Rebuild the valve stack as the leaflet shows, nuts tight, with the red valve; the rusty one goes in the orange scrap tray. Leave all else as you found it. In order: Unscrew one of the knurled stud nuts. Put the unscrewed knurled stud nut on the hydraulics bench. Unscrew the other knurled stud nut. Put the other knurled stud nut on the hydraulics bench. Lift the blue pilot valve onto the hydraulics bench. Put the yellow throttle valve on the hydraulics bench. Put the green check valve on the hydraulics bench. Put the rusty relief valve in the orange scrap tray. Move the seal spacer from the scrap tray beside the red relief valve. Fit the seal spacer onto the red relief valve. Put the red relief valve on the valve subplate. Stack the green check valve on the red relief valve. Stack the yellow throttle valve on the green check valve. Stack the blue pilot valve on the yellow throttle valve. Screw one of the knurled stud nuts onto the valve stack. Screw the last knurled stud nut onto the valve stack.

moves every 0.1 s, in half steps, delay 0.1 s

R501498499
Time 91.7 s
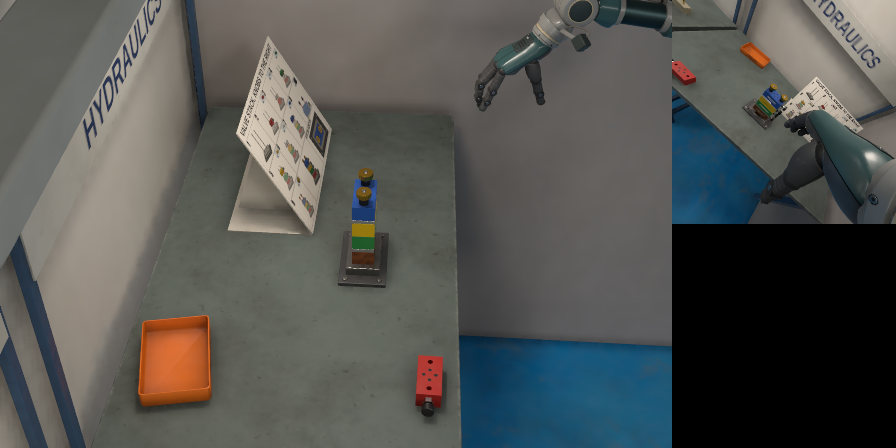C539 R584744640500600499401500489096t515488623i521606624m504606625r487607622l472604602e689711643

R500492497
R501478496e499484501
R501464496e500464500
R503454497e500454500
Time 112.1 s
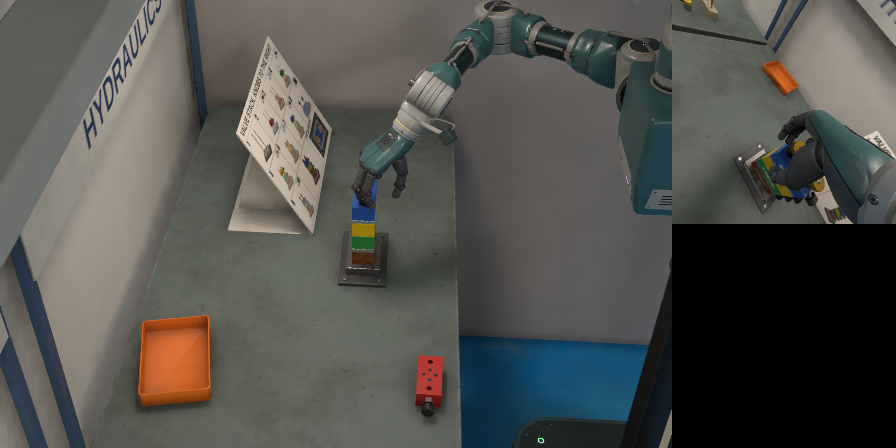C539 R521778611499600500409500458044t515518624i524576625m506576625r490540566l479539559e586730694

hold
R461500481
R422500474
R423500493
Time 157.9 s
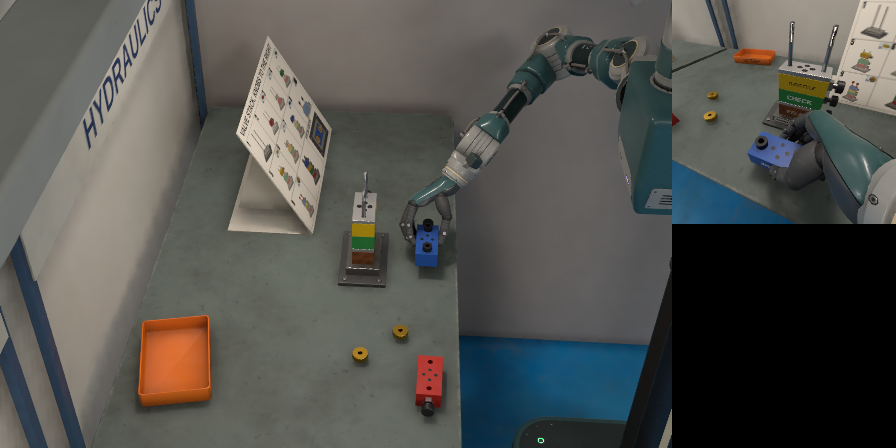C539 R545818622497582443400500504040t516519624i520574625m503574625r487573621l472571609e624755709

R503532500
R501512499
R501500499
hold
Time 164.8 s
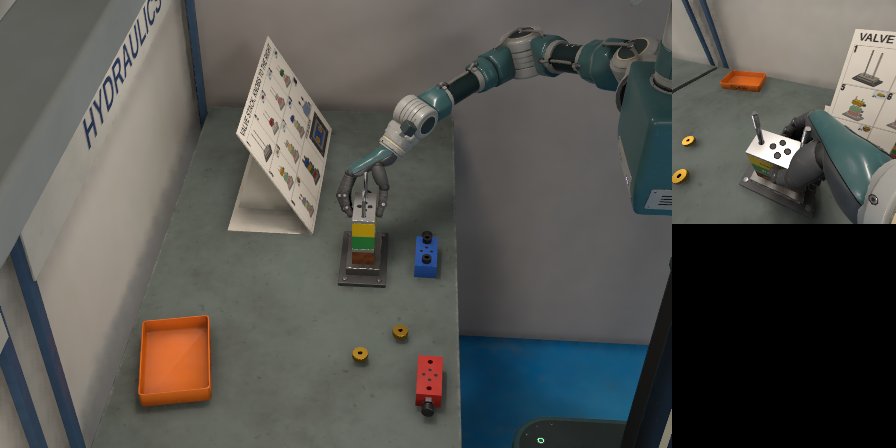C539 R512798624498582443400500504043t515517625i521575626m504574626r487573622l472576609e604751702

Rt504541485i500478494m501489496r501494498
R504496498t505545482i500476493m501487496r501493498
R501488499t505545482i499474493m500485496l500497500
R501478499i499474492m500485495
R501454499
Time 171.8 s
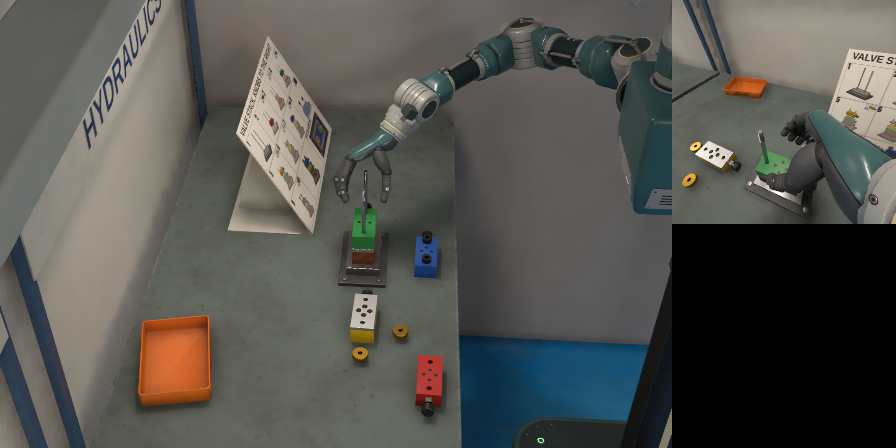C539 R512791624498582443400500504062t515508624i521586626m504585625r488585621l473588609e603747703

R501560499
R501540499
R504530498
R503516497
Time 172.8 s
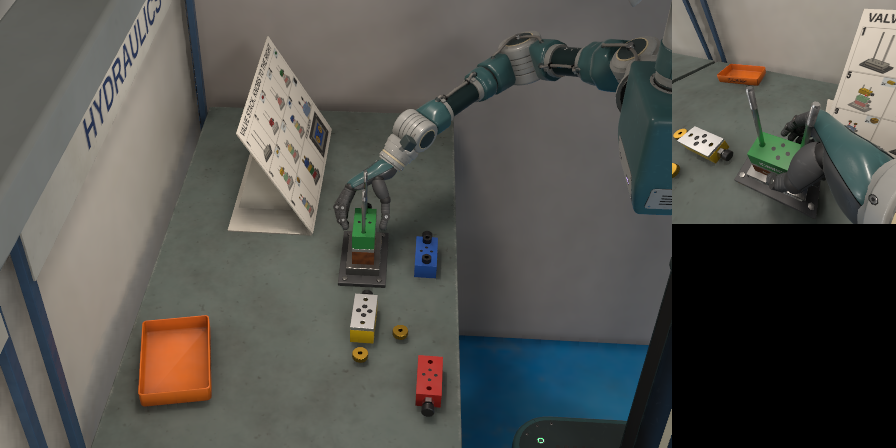C539 R512807624497582443400500504062t515508624i521586626m504585625r488585621l473588609e604754701

R503498500t500506500i500495500m500495500r500495500l500494500
hold
R503498500i500495500m500495500r500495500l500495500
Rt500504500i500495500m500495500r500495500l500495500
Rt500504500i500495500m500495500r500495500l500494500
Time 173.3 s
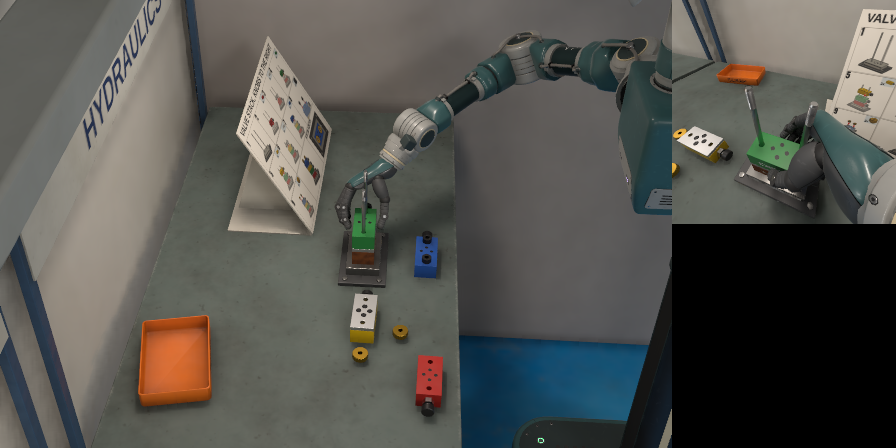C539 R512807625497582443400500504051t515514624i521580626m504580626r488580622l473581609e604753701

Rt500504500i500495500m500495500r500495500l500495500
Rt500504500i500495500m500495500r500495500l500495500
Rt500499500i500498500m500494500r500495500l500495500
Rt500508499i500496499m500498499r500495500
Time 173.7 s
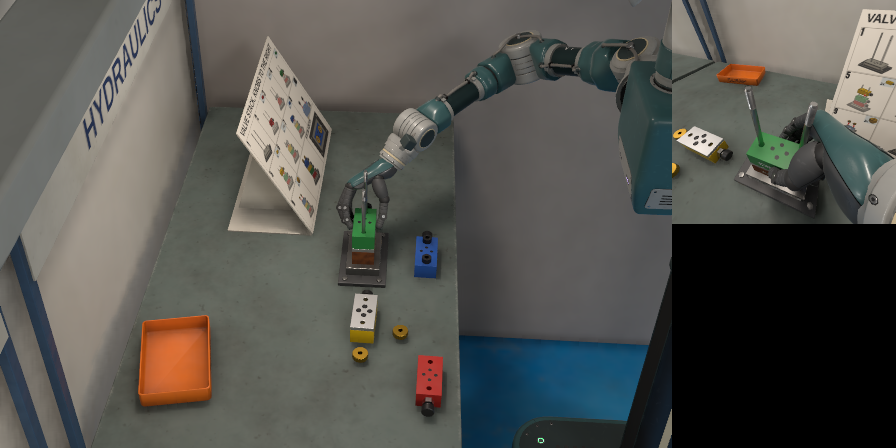C539 R512807625497582443400500504044t515516624i521575626m504574626r488574622l473574609e604753701

Rt502526494i500487497m501494498r500497499
Rt504542485i500479494m501490496r500495499
R504496498499500499500t505545483i500477494m501488496r500494499l500497500
R503490497t504545482i499475493m500486496
R503480497500500500500
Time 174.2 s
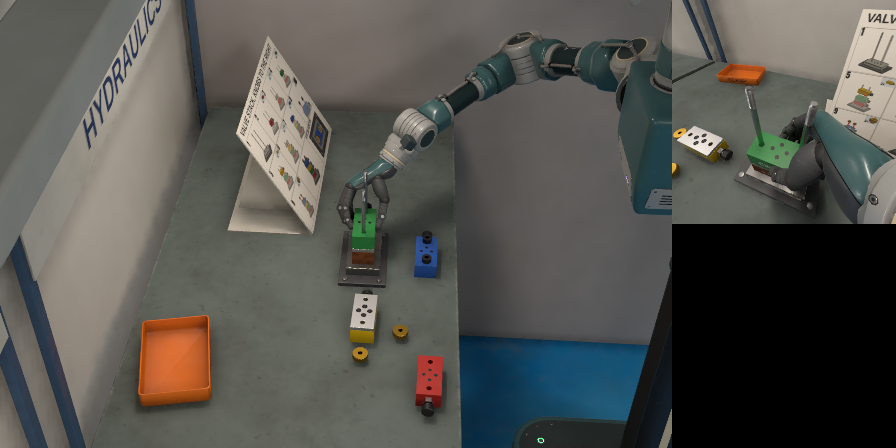C539 R512807625498582443400500504040t516519624i521574625m504574625r487573622l473572609e604753701

R503458497r501493498
R503432497i500474492l501497500
R503408497
R501392499e497458513
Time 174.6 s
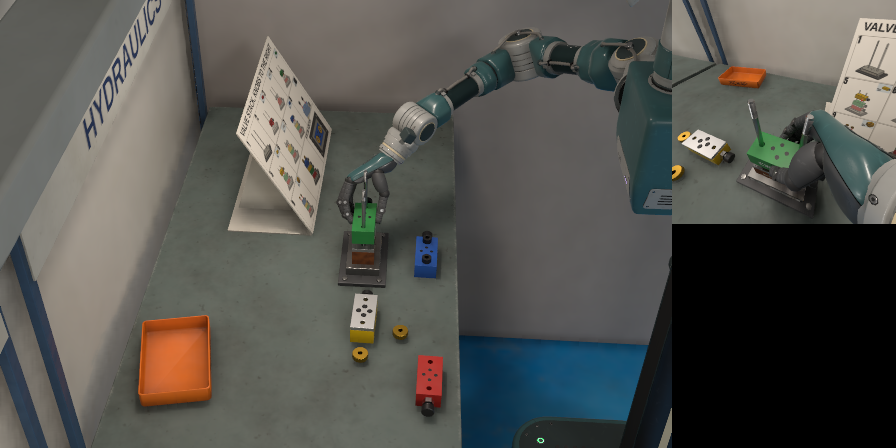C539 R512801625498582443400500504040t515519624i520574625m503573626r487572622l472571609e604751702

R503386497e491452510
R503388497e492456509
R504396498e490460505
R504398496
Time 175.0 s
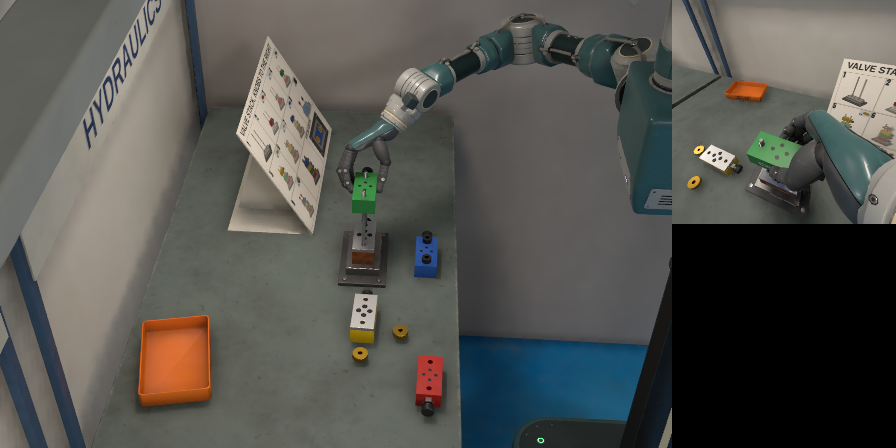C539 R512780625498582443400500504040t515519624i521574625m503573626r488572621l473571609e604743705

R513416485
R525440469
R542468444
R556486421
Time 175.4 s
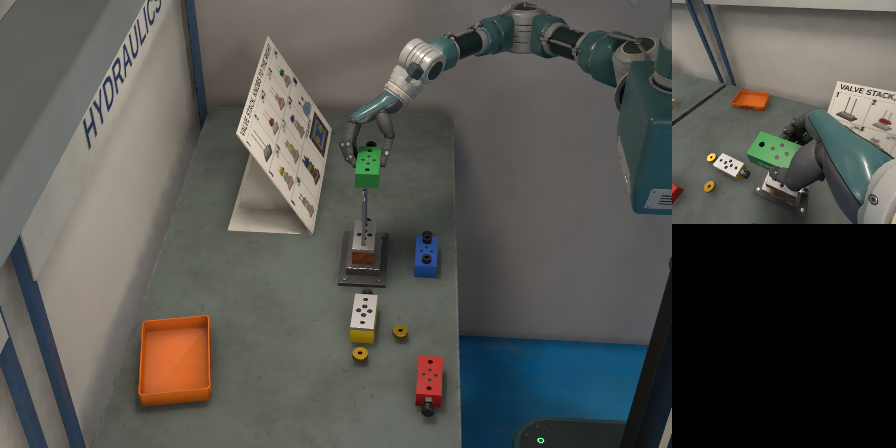C539 R515763621498582443400500504040t515519624i521574625m503573626r488572621l473571609e601737705

R567504409
R565514411
R559536421e479526479
R550562432e484540478
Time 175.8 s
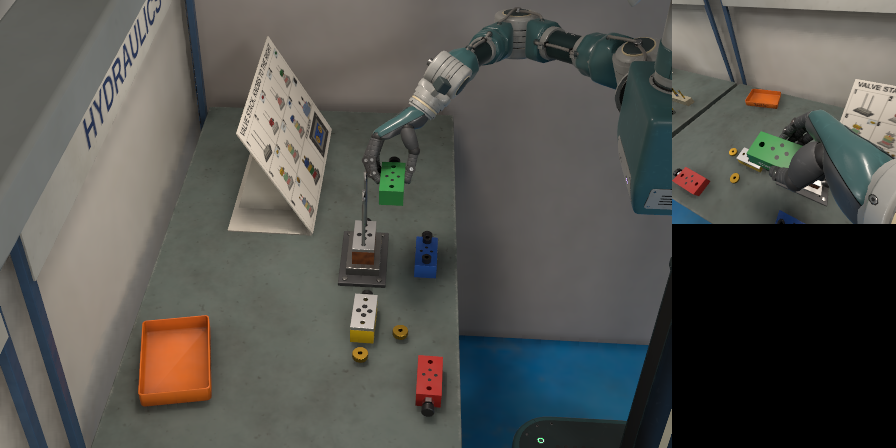C539 R528765603497582443400500504040t515519624i521574625m503573626r488572621l473571609e596742700

R541584448e493552475
R533592457e501560477
R530596463e507558480
R529598464e508560475
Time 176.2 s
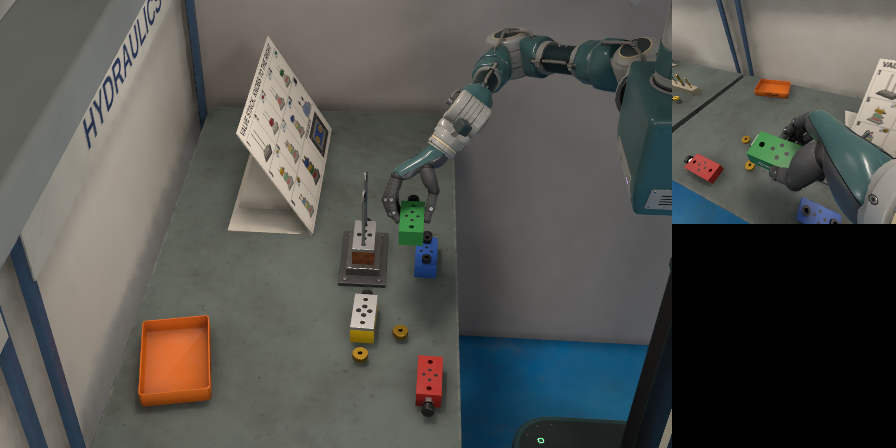C539 R534781594498582443400500504040t515519624i521574625m503573626r488572621l473571609e596750697

R529598464e513562474
R529598464e514562472
R524594470e515554474
R519588479e518548476
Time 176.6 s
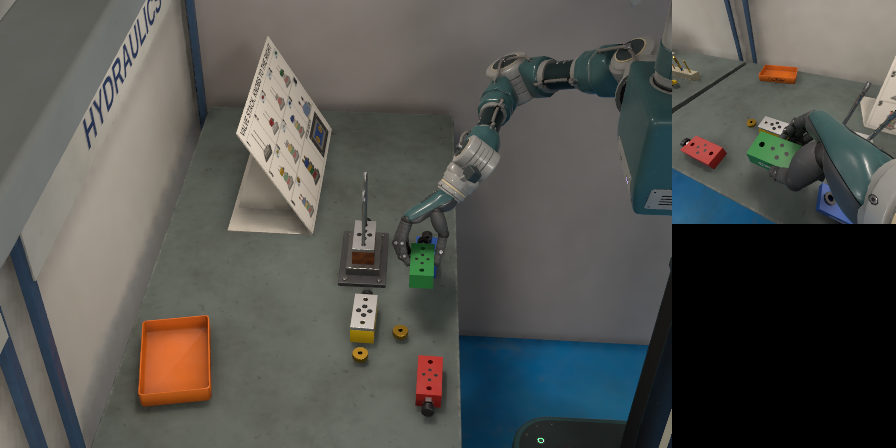C539 R540802587498582443400500504040t515519624i521574625m503573626r488572621l473571609e598763691

R509580490e519538482
R504572498e516530488
R501552501e511518491
R503534500e508514494
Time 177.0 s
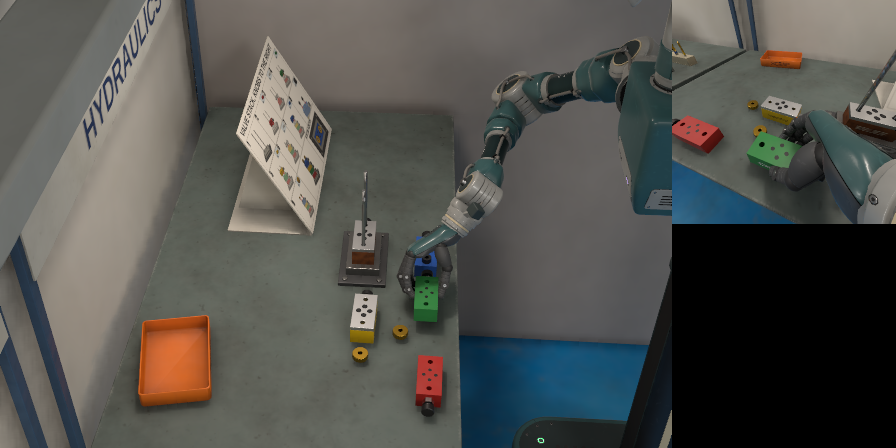C539 R542822584498582443400500504040t515519624i521574625m503573626r488572621l473571609e602773687

R503512500e504506496
R503504500r500495499e501502499
Re499498499
hold
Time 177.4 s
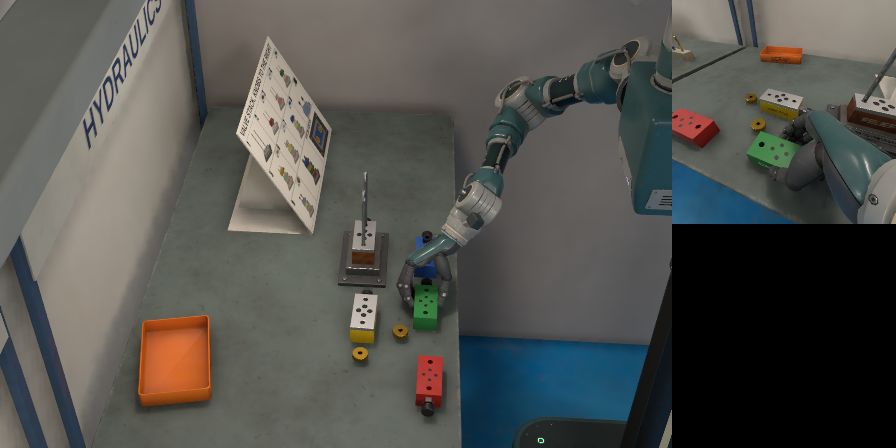C539 R542824584497582443400499504040t516519624i521573625m503573625r488572621l473570609e603774686

hold
R503502500
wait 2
R501506499t501525494i500487497m501493498r500497500l500499500
R501504499t499500500i500499500m500499500r500499500l499500500
Rt500499500i500501500m500501500r500501500l500501500
Rt500499500i500502500m499502500r500502500l500502500
Rt500499500i500502500m500503500r500503500l500503500
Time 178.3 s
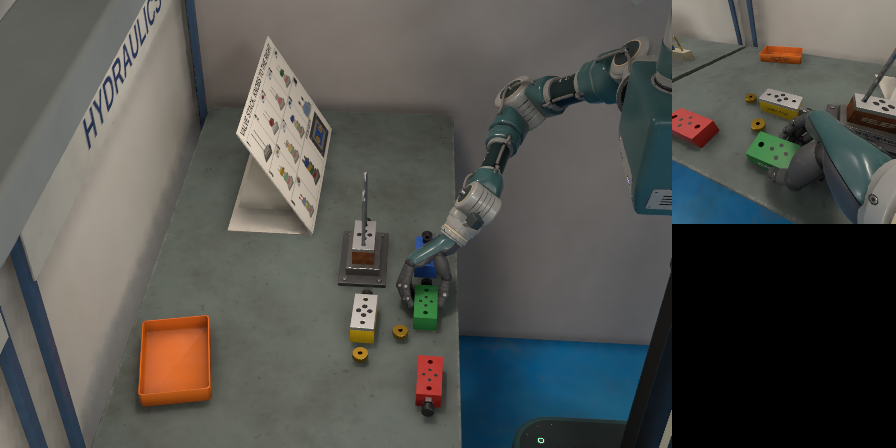C539 R541825584497582443400500504044t516516625i521575625m504574626r488573621l473571609e603774686

R503498497t500499500i500503500m500503500r500503500l500504500
R503486497t499493499i500508500m500507500r500508500l500509500
R503470497t499491500i500511500m500510500r500511500l500514500
R501448499t499494500i500507500m500507500
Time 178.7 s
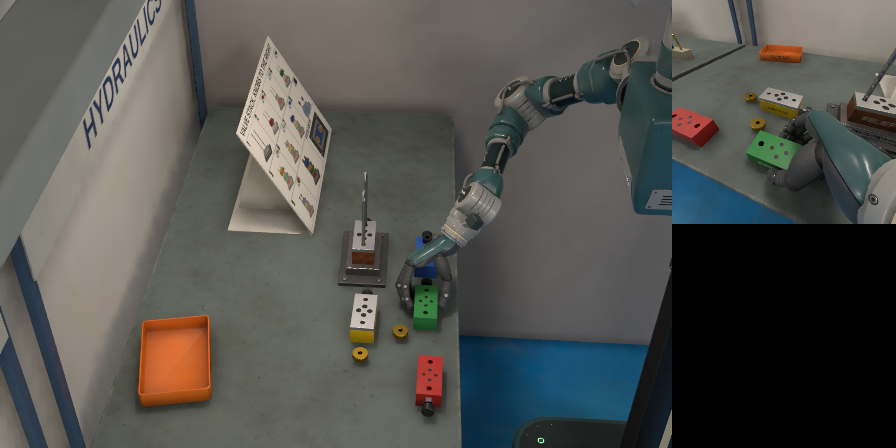C539 R542823584498582443400500504054t516511624i521581625m503580626r488579621l473579610e602774687

R499430501i500502500e481466515
R492414509e477452523
R487404518t500501500e479444527
R480398525e482438529
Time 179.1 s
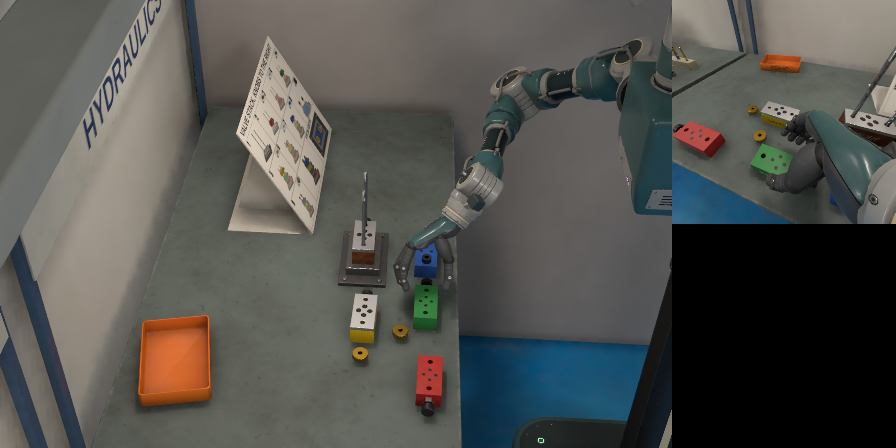C539 R541809585497582443400500504063t515507624i521586625m503585626r488586621l473588609e599765690

R478394531e483430531
R477392533
R477390533
R475392531
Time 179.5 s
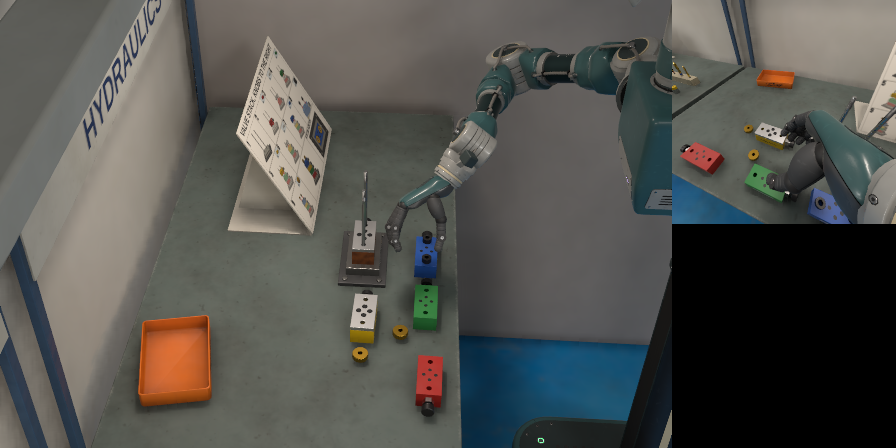C539 R536787592498582443400500504062t515508624i521586625m503585626r488586621l473588609e596752696

R474394533
R470406540
R465424549e511448523
R456456562e520462523
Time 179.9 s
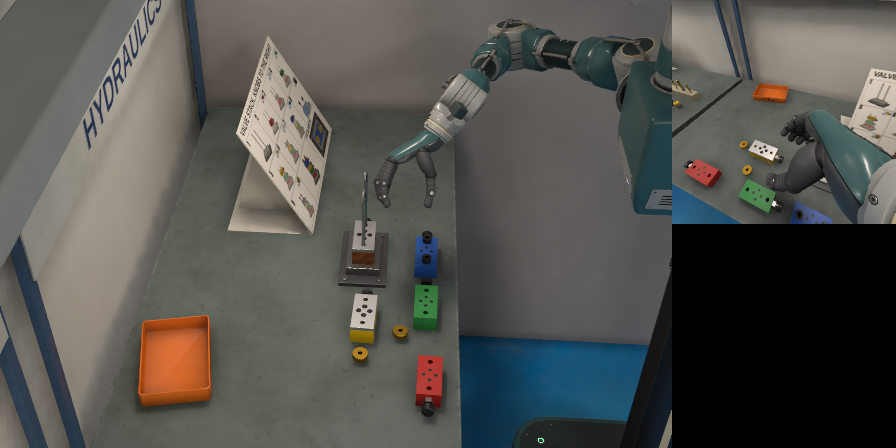C539 R530767600498582443400500504062t515508624i521586625m503585626r488586621l473588609e596740701

R446484573e527478524
R440500580e527488521
R438506582
R453520565
